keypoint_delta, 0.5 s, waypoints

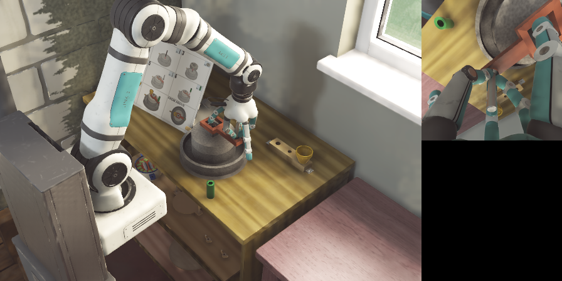R 75 1031 1221, -7 99 9, 80 1 61, 5, tips 0 -9 146, 90 -29 145, 7 9 146, -6 9 146, -100 -32 140. Base. Camera 1199, 0 66 76, 100 0 0

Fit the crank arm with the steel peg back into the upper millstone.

R499511499490499493512499509t500528479i500500500m484476479r515477480l500500501
